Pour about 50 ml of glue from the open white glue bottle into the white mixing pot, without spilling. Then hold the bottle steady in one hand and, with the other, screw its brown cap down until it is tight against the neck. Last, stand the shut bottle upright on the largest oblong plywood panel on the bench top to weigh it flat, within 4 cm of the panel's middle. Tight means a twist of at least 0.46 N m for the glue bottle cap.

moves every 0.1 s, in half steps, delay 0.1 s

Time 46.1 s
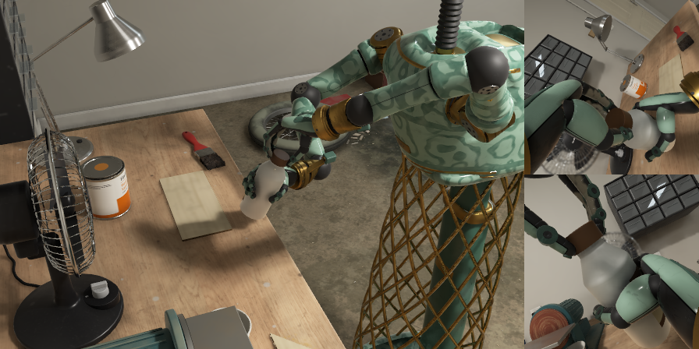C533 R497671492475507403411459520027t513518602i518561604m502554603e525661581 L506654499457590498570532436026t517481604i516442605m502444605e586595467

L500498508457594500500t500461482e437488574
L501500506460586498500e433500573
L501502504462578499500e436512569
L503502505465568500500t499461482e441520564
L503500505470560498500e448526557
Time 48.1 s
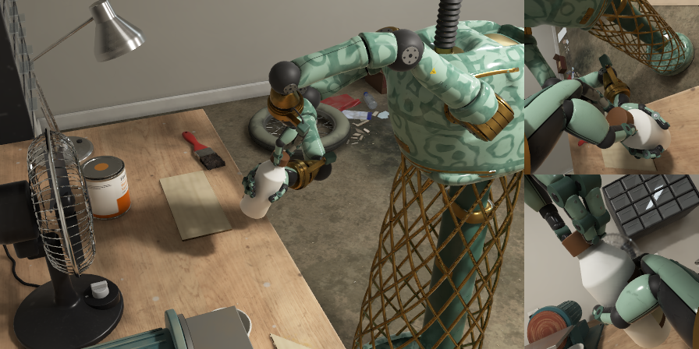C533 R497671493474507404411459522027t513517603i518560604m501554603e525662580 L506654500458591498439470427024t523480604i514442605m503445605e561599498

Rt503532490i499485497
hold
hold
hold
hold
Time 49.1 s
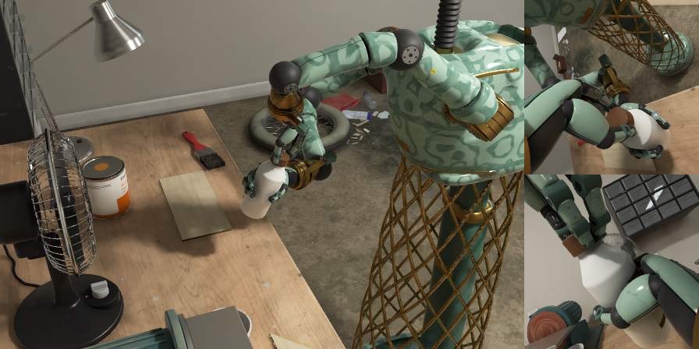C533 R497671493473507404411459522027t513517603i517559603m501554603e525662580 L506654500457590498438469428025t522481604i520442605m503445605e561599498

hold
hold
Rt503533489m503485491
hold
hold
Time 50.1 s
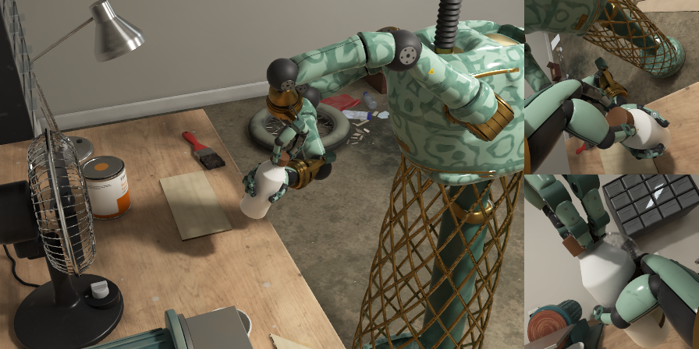C533 R497671493474507404411459521027t513517603i518559603m504554603e525662581 L506654500457590498434467433024t523481604i519442605m503445605e560600499

hold
Rm500486492
hold
R502500502
L504502501500502500500t490468487i499519493m501507497
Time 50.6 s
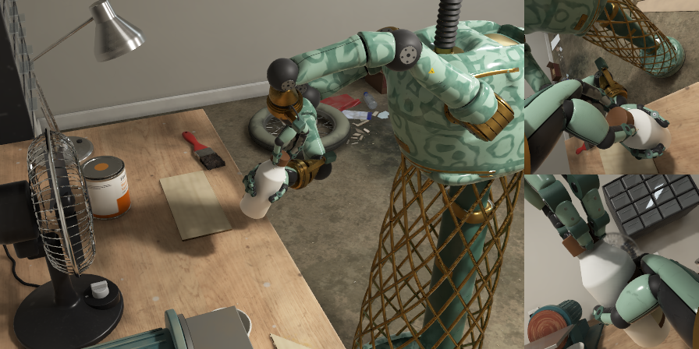C533 R497671493474507404411459521027t513517603i518559603m505554603e525662580 L506654500457590498434467433024t523481604i519442605m503445605e561600499

Lt495489498i500507498m500503499
Lt500501500i500499500m500499500
R504498503 Lt498502500i500498500m500498500
Lt497503500i500497500m500496500
R504498503502498500500 L506500503t497504500i500496500m500495500
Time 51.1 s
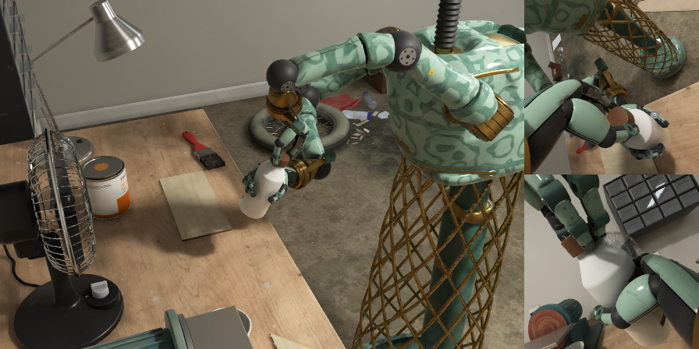C533 R497671493475508404411459520026t512518602i518559603m505553603e525661581 L506654500457590498434468432028t526483604i519440605m503444605e560600499

Lt493511500i500488500m500486500
Lt491513500i499486500m500484500
Lt492509500i499492500m500489500
Lt495503500
Rt506532489
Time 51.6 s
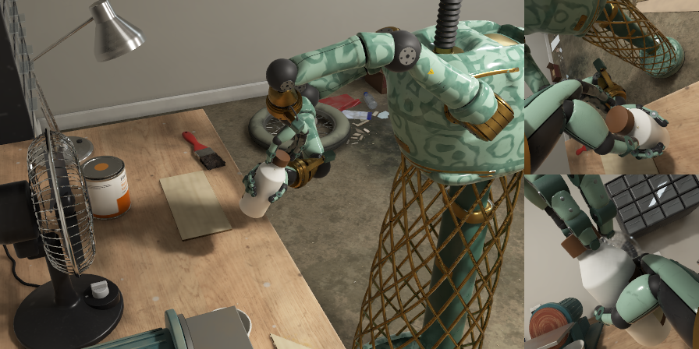C533 R497671493476509403411459519026t512518602i518559603m505553603e525661581 L506654500457590498433467433056t516495604i518426605m503428605e560600499

Lt498499500
R504498501500502502500
hold
hold
hold
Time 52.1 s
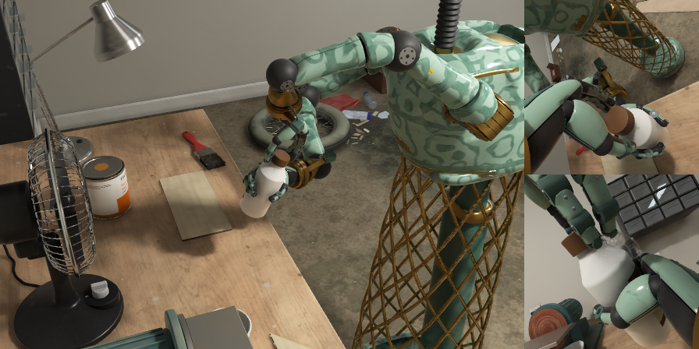C533 R497671493475508404411459520026t513518602i518560603m505553603e525661581 L506654500457590498433467433056t513495604i518426605m503427605e560600499

L508498501
L510490502
L516480501
L527462497
R501500504498500500500 L538446491
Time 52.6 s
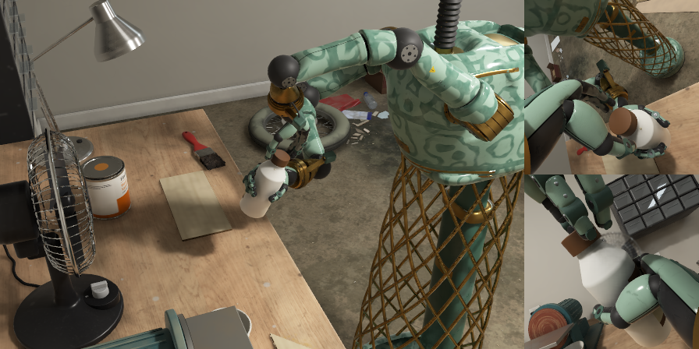C533 R497671493475508404411459520026t513518602i518560603m505553603e525661581 L507652500457590498433467433056t513495604i518426605m503427605e562598499

R494502511498502498500 L544448474
R485508524499504494500 L542458459
R467518543498508489500 L539468455e511494486
R450528560496512487500 L534476460e506498489
R444530569497514485500 L523484474
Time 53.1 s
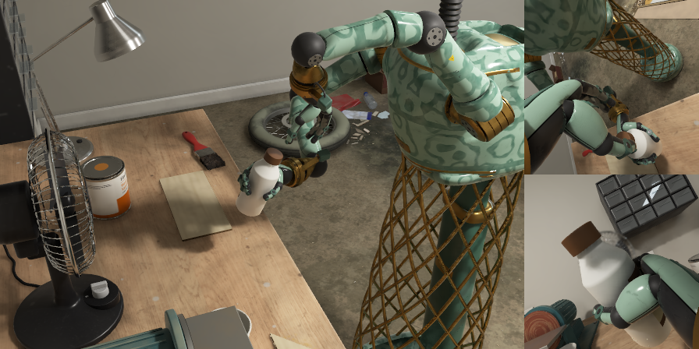C533 R493673498472508404410463523026t513518602i518560603m505553603e524661585 L517639491457590498434467433056t513495604i518426605m503427605e569591497

R443530573497514485500 L515490487
R443530573497514485500 L509494496
R446530571497514485500
R446528569497514485500
R444528569497514485500
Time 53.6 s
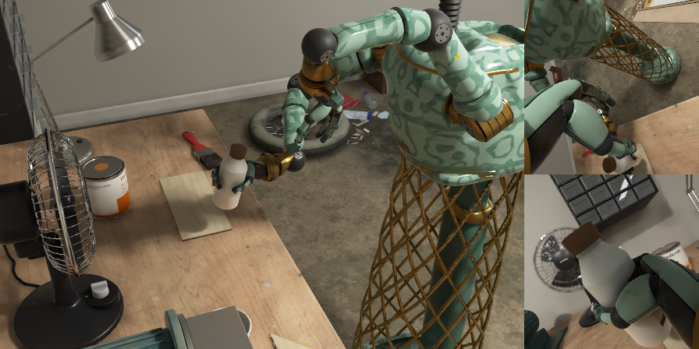C533 R476682517462510408409477535026t513518602i518560603m505553603e524661596 L520636487457590498433467433056t513495604i518426605m503427605e571590496

R445528567497514485500
R447530567497514485500e505506515
R447530567497514485500
R446530569497514485500 L506502501
R447532565497514485500
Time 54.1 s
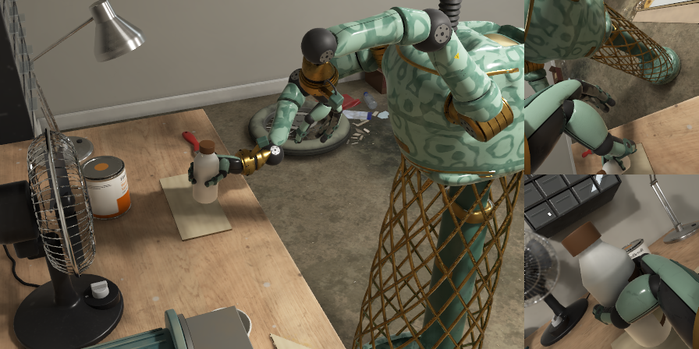C533 R460691535452512413412491547026t513518602i518560603m505553603e525661602 L520636487457590498433467433056t513495604i518426605m503427605e571590496

R454538559497514485500
R475536534
R494530511
R504520499
R507512497
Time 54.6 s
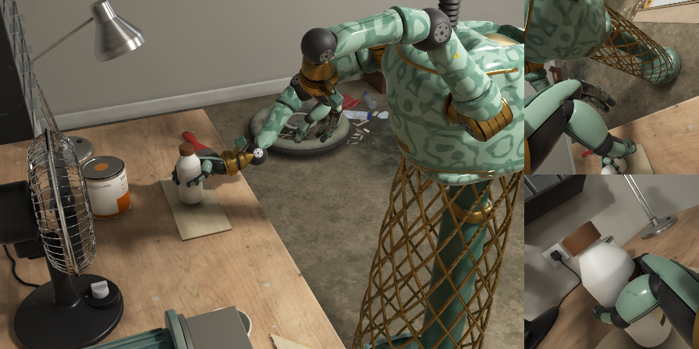C533 R449701547447515417416501554026t513518602i518560603m505553603e526664599 L520637488457590498433467433056t513495604i518426605m503427605e571590496

R506506499
R504502499
R504502499
hold
Rt504531490m499487493
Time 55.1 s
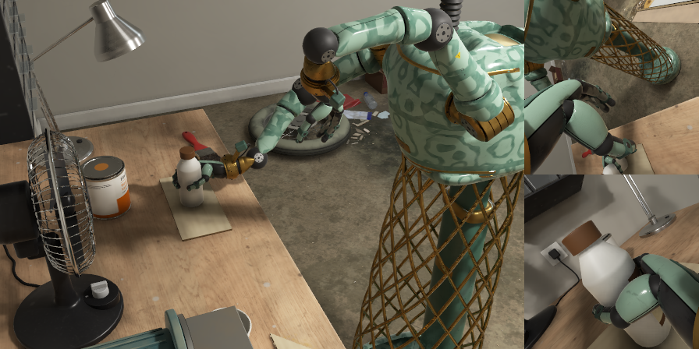C533 R449703547446515417416500554026t514518602i518560603m505553603e526665597 L521636487457590498433467433056t513495604i518426605m503427605e571590496

hold
hold
R504502499500500498500
L502500500
hold
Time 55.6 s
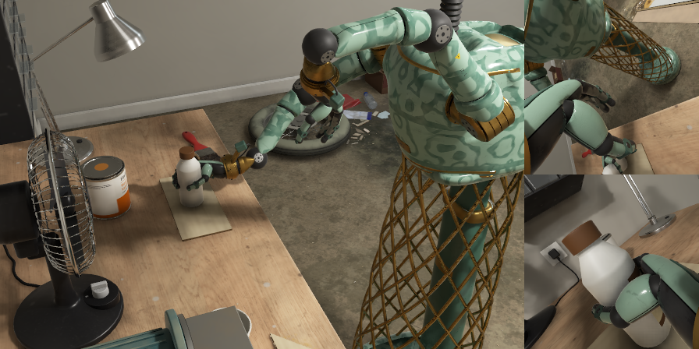C533 R449703547446515417416500555026t515518602i518560603m505553603e526665597 L520637487457590498433467433056t513495604i518426605m503427605e571590496

L502500500
hold
hold
hold
hold
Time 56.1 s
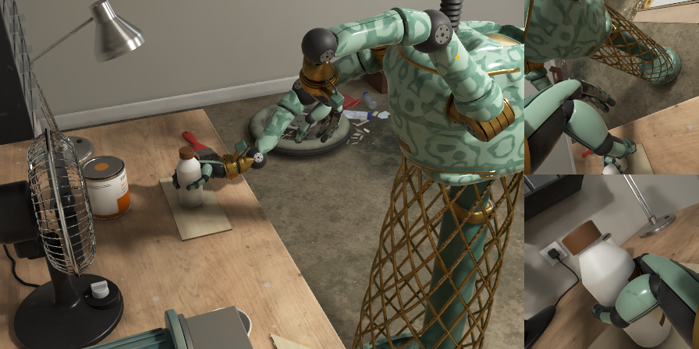C533 R449703547446515417416500555026t515518602i518560603m505553603e526665597 L520636487457590498433467433056t513495604i518426605m503427605e571590496

hold
R504498501500500500500
hold
hold
hold
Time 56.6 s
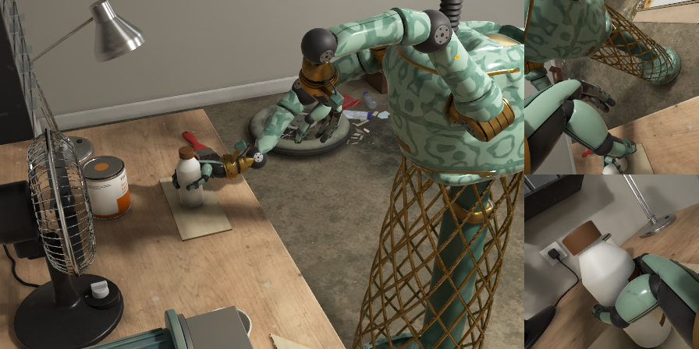C533 R449703547446515417416500555026t515518602i518560603m505553603e526665597 L520637487457590498433467433056t513495604i518426605m503427605e571590496

hold
R504496501
hold
hold
Rt502531490
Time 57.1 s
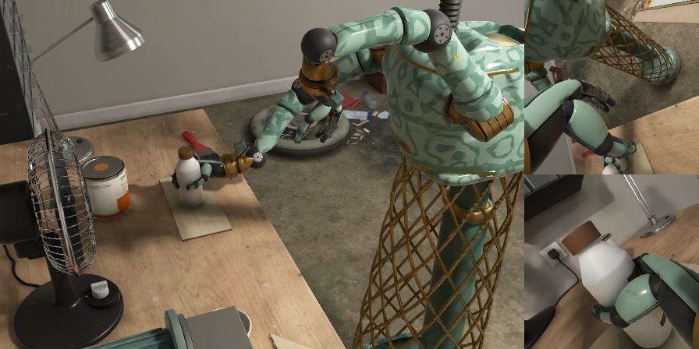C533 R448702547446515417416500555026t515518602i518560603m505553603e526665598 L520636487457590498433467433056t513495604i518426605m503427605e571590496

R506498499t501526493i499487498m499490495 L506500501
Rt501510498i500495499m500496498
Rt501499500i500501500m501500500
Rt501499500i500502500m501502500
Rt501498500i500503500m500503500
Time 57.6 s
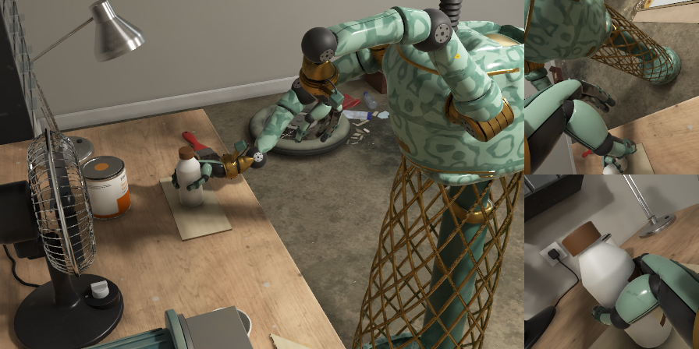C533 R449702547446515417416500555029t514516602i518561603m505554604e526665598 L520636488457590498433467433056t513495604i518426605m503427605e571590496

Rt501498500i500503500m500504499
Rt500489501i500512501m500516501
Rt499478501i500523501m499527501
Rt499478500i500524499m499526501
Rt499486499i500513499m499518500
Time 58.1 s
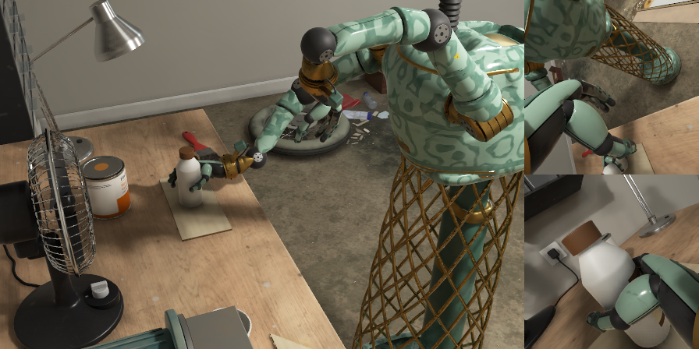C533 R448703547446515417416500555058t514503604i518577605m505571605e526665598 L520636488457590498433467433056t513495604i518426605m503427605e571590496

R506496501t499495499
hold
Rm500502500
hold
hold
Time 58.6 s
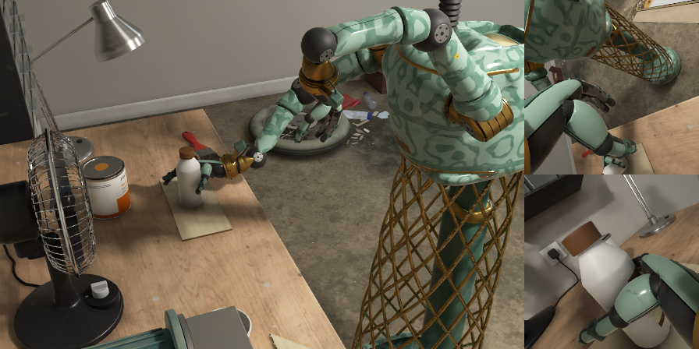C533 R449703548446515417416500555081t513489603i518590604m504589605e526665598 L520636488457590498433467433056t513495604i518426605m503427605e571590496

hold
hold
hold
hold
hold
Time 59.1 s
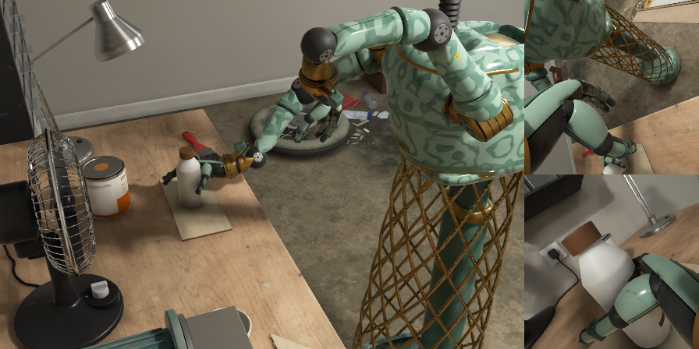C533 R449703548446515417416500555081t513489603i518590604m504590605e526665598 L520636488457590498433467433056t513495604i518426605m503427605e571590496

hold
hold
R508496500
hold
R506496499
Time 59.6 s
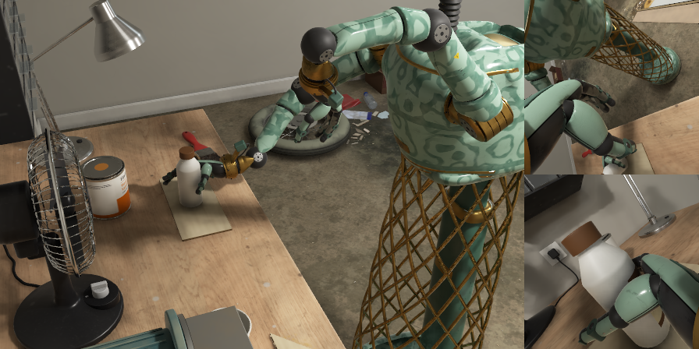C533 R449703548446515417416501555081t513489603i518590604m504590605e526665598 L520636488457590498433467433056t513495604i518426605m503427605e571590496

hold
hold
hold
hold
hold
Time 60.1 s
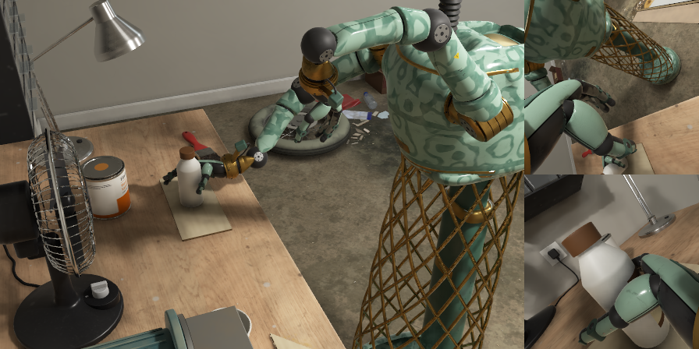C533 R449702547446515417416501555081t513489603i518590604m504590605e526665598 L520636488457590498433467433056t513495604i518426605m503427605e571590496

R513496507
R523496519
R535490541
R545482562
R549472566
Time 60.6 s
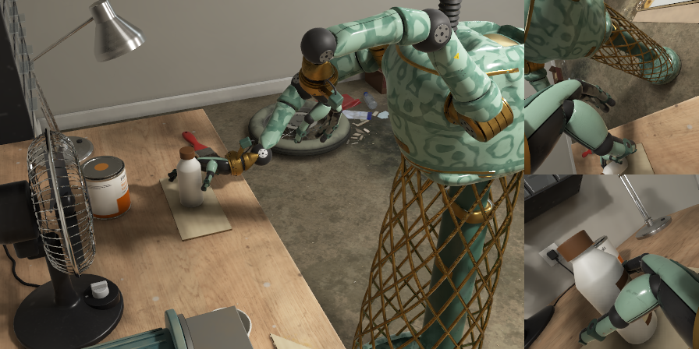C533 R453702552446516417416500555081t513489603i518590604m504590605e527663605 L520636487457590498433467433056t513495604i518426605m503427605e571590496

R545466563
R537460552
R529456538
R520464522
R512478512
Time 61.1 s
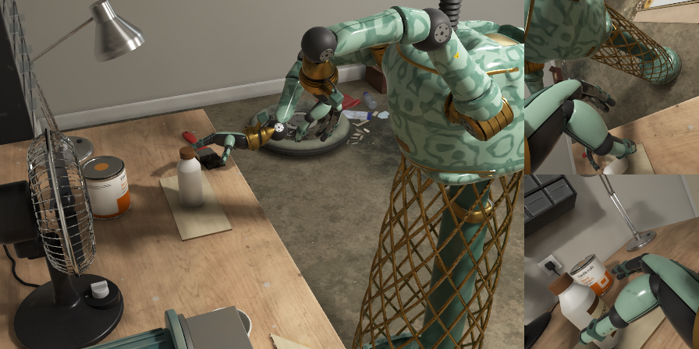C533 R463693568446516417416501555081t513489603i518590604m504590605e532654625 L520636488457590498433467433056t513495604i518426605m503427605e571590496

R507490503
R504496501
hold
hold
hold
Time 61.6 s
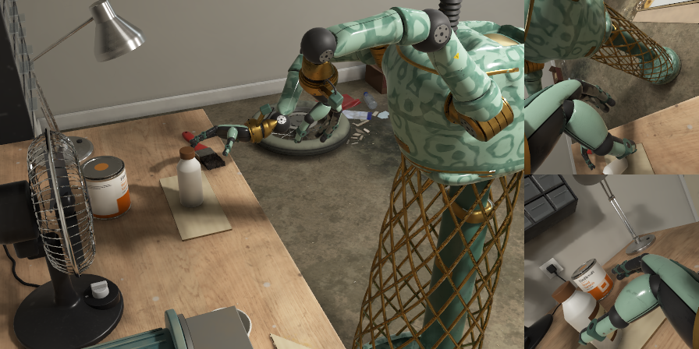C533 R464690570446516417416500555081t513489603i518590604m504590605e533652627 L520636488457590498433467433056t513495604i518426605m503427605e571590496

hold
hold
R502500498
hold
R502500498
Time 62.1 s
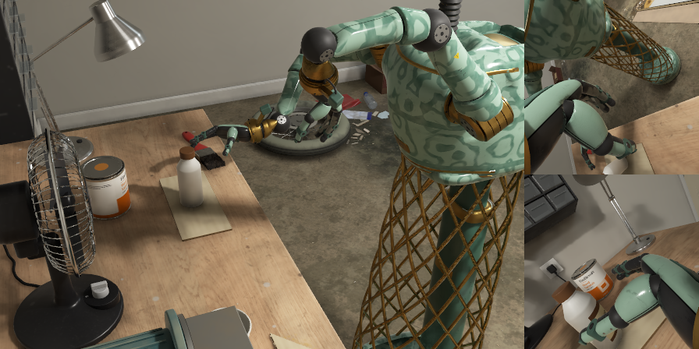C533 R464690570446515417416500555081t513489603i518590604m504590605e533652627 L520636488457590498433467433056t513495604i518426605m503427605e571590496

hold
hold
hold
hold
hold
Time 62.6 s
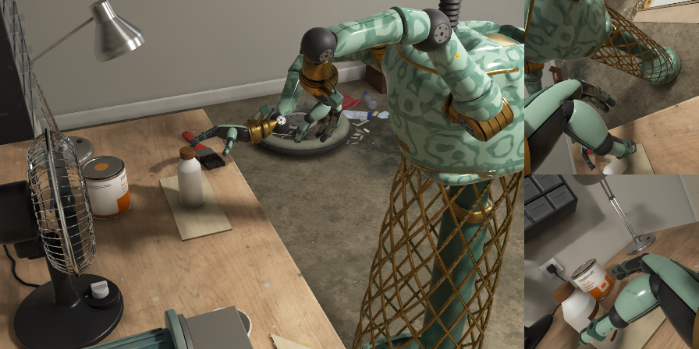C533 R464690570446515417416500555081t513489603i518590604m504590605e533652627 L520636488457590498433467433056t513495604i518426605m503427605e571590496

hold
hold
hold
hold
hold
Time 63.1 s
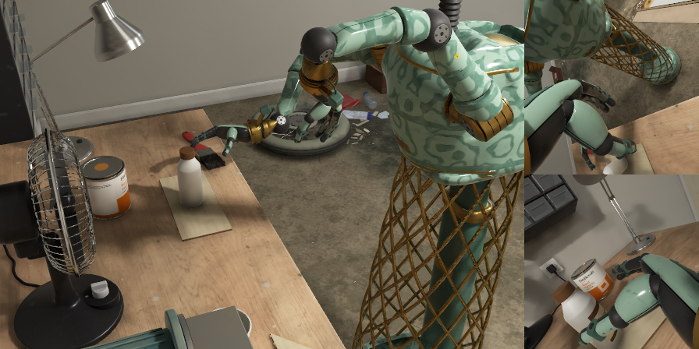C533 R464690570446515417416500555081t513489603i518590604m504590605e533652627 L520636488457590498433467433056t513495604i518426605m503427605e571590496

hold
hold
hold
hold
